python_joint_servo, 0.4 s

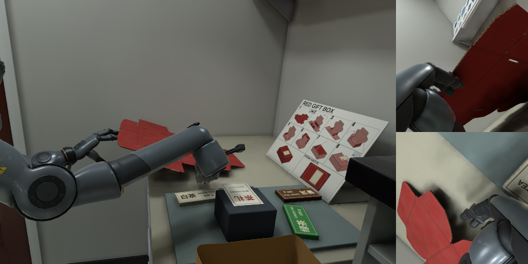R joints 47 12 -17 62 76 -66 111, 714 45 960, 13 99 11, 17 9 -98, 96, tips 17 -13 122, 29 106 123, 6 107 125, -18 107 121. L joints -33 30 -28 118 -104 -58 116, 419 244 931, 82 37 -45, -41 -19 -89, 96, tips 17 13 122, 29 -106 123, 6 -107 125, -18 -107 121. Torso joints 669. Base. Camera 436 -698 1275, 30 91 -27, 95 -30 5
right.servo_j([0.814, 0.213, -0.305, 1.089, 1.318, -1.155, 1.930])
right.gripper.move(0.096)
right.move_thumb(0.017, -0.013, 0.122)
right.move_index(0.029, 0.106, 0.123)
right.move_middle(0.006, 0.107, 0.125)
right.move_ring(-0.018, 0.107, 0.121)
left.servo_j([-0.583, 0.518, -0.493, 2.063, -1.811, -1.009, 2.019])
left.gripper.move(0.096)
left.move_thumb(0.017, 0.013, 0.122)
left.move_index(0.029, -0.106, 0.123)
left.move_middle(0.006, -0.107, 0.125)
left.move_ring(-0.018, -0.107, 0.121)
torso.move(0.669)
base.move(0.000, 0.000, 0.000)

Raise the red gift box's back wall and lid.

right.servo_j([0.870, 0.211, -0.437, 1.019, 1.389, -1.047, 1.954])
right.move_index(0.029, 0.106, 0.124)
right.move_middle(0.006, 0.106, 0.125)
left.servo_j([-0.582, 0.507, -0.478, 2.130, -1.771, -0.978, 1.942])
